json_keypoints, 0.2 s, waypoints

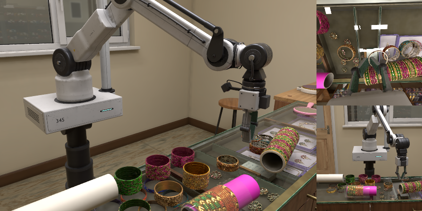R 830 200 931, 1 0 -100, -14 99 0, 6. Camera 1201 -490 1252, -72 63 -28, 66 75 0
{"arm": {"points": [829.4, 199.4, 1050.7, 831.8, 187.2, 930.7, 828.2, 212.7, 930.8]}}

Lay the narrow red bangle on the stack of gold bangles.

{"arm": {"points": [827.6, 134.3, 1047.6, 828.9, 124.1, 927.6, 826.1, 143.9, 927.6]}}
